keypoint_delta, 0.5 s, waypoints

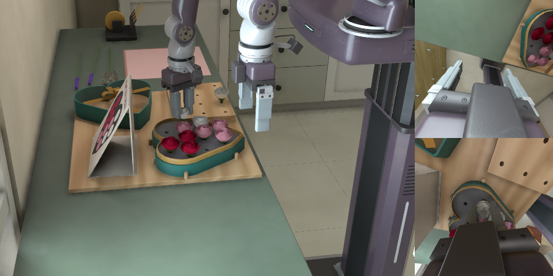R -61 676 1371, 1 100 0, 78 -1 63, 30. L 99 528 1061, 1 100 0, -26 0 97, 94. Base. Camera 769, 0 48 88, 100 -1 0

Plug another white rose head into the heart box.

R501520500504500503496500496 L500500500 B500500500
